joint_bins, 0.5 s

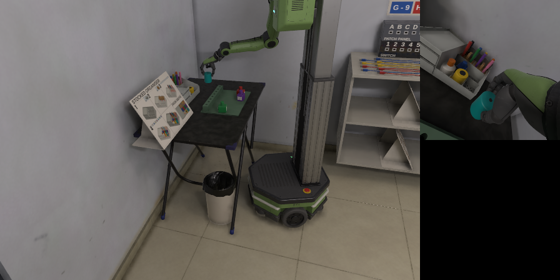R joints -3 28 89 -48 33, 484 -397 836, 9 -14 -99, 91 -39 14, 43, tips 15 18 124, 24 75 125, 6 75 125, -11 44 55. Torso joints 818. Base. Camera 496 1716 1628, 0 -85 -53, -100 4 -6

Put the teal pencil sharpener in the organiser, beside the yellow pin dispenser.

199 104 50 129 115 75 128 128 128 128 128 128 128 128 128 128 128 128 128 128 128 128
